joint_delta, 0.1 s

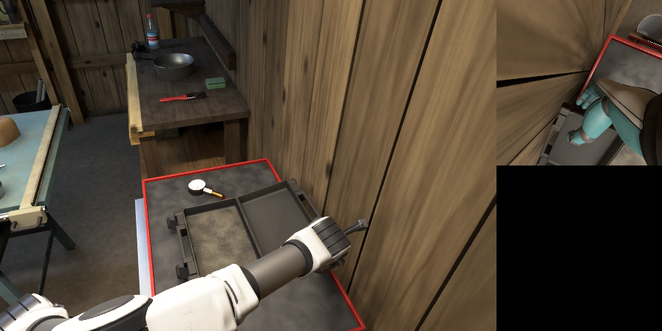R joints -40 -49 -111 89 -23 48 111, 305 -777 1063, 89 -27 -36, -41 -14 -90, 58, tips 15 12 125, 24 85 126, 6 84 125, -10 40 66. Camera -187 -434 1731, 76 -23 -61, -29 -96 0

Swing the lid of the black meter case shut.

R465469469478482481499504t500497500m500500500r500500501
